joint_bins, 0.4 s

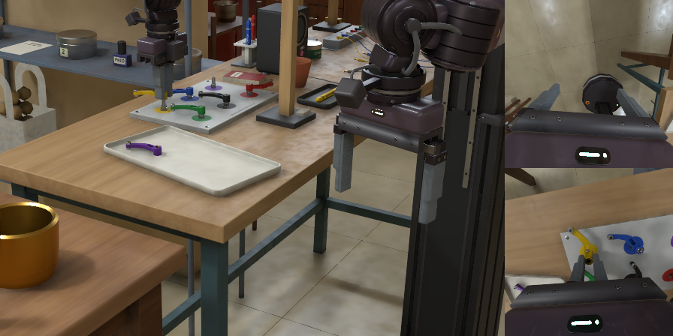R joints 5 87 -84 79 -11 8 -12, 131 -596 53, 0 0 -100, -98 -18 0, 15. L joints 8 -7 14 92 -47 -102 33, 472 217 182, 0 0 -100, 0 -100 0, 110. Torso joints 945. Base. Camera 1220 732 578, -66 -65 -38, -70 71 2

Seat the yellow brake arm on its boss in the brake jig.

128 125 128 125 128 129 128 0 128 128 128 128 128 128 128 255 128 128 128 128
